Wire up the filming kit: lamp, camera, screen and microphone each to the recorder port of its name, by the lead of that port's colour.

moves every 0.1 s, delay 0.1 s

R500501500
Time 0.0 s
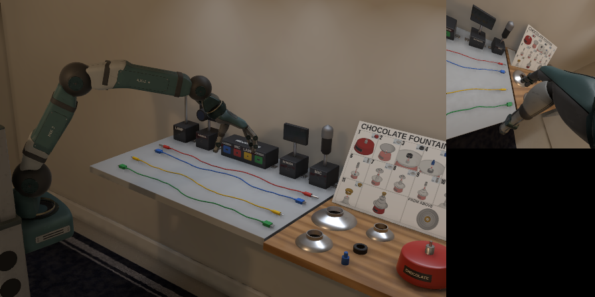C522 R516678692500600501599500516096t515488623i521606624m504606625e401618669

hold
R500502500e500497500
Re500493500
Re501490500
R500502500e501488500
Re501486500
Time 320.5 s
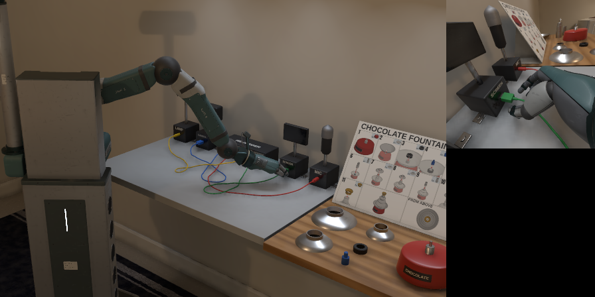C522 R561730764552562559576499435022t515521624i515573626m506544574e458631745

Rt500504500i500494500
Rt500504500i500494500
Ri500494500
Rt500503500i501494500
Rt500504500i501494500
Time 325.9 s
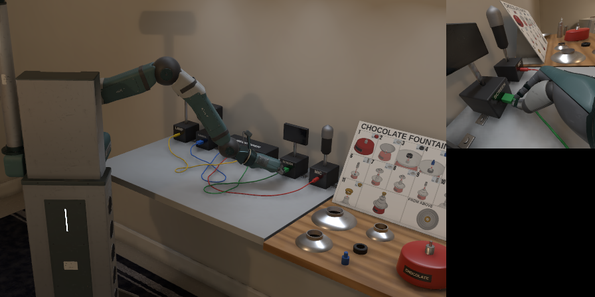C522 R562729765551561560576500435000t514536624i517552626m506545563e458631746

R498502501t502505498i501495498m500499503
Rt501499499i499505500m500499506
Rt501494500i498514501m500499510
R498502501t501494500i498516500m500500509
Ri499512497
Rt500498500i499504498m500500502
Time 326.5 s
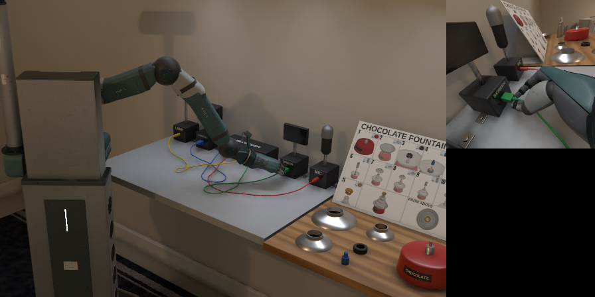C522 R561730765551562560576500435006t515531624i516562626m506543573e458631746

R499500500i500499500
R496493496500500500500
R493486492500501500500
R491479489
R489476490500501500500
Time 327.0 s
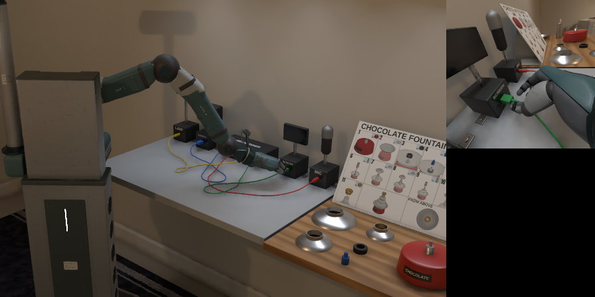C522 R560727764552562559576499435010t515529624i515565625m506543574e457628745

R484470492500501500500
R479468493500501500500
R480472496
R485481498
R492491500
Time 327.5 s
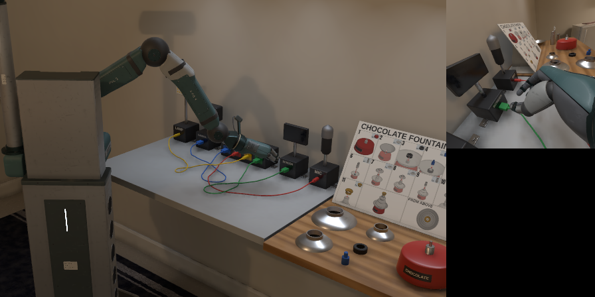C522 R552712759553562558574499433010t515529624i515564625m506543574e449613743

hold
hold
hold
hold
hold
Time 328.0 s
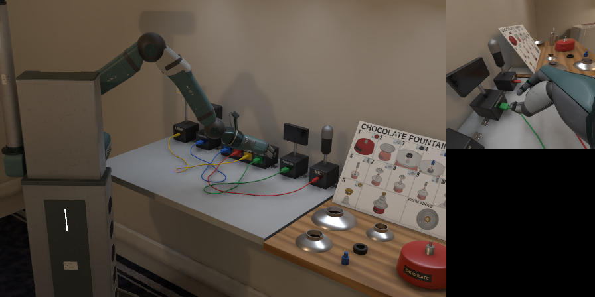C522 R550710759553562558574499433010t515529624i515564625m506543574e447610743

hold
hold
hold
hold
hold
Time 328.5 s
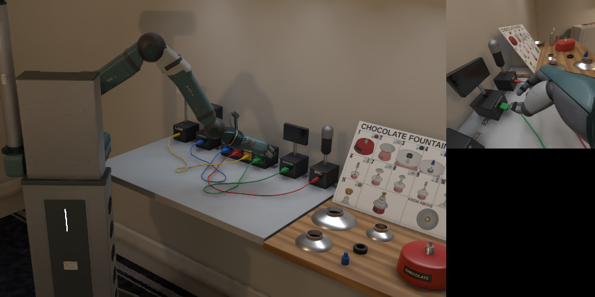C522 R550710759553562558574499433010t515529624i515564625m506543574e447610743

done
